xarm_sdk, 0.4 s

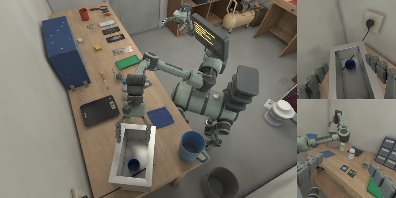R 379 -60 285, 18 97 -18, 98 -19 -5, 116. L 311 730 280, -20 72 -67, 97 26 0, 100. Camera 160 951 943, 20 -54 -82, -94 -35 0
right.set_servo_cartesian([379.0, -59.7, 284.7, -165.5, -79.6, 64.8])
right.set_gripper_position(850)
left.set_servo_cartesian([311.0, 729.6, 279.7, -179.8, -48.0, 105.0])
left.set_gripper_position(732)

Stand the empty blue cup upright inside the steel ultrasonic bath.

finish()
